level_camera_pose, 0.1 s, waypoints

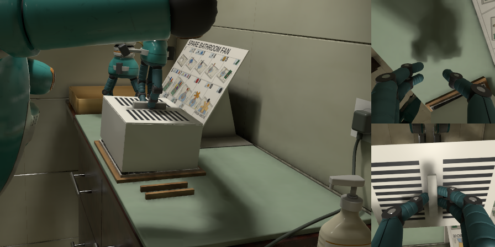R -73 206 989, -6 100 3, -37 -5 93, 10, tips 0 -14 145, 12 13 146, -12 13 146. L -169 277 1231, 0 100 0, 97 0 -24, 33, tips 0 26 146, 12 -25 147, -12 -25 147. Base. Camera 362, 1 25 97, 100 -6 0
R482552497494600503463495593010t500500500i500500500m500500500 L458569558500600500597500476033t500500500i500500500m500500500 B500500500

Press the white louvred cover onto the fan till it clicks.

R482552497494600503463495593000t500522489i500483492m500482492 L458569557500600500597500475034 B499500500
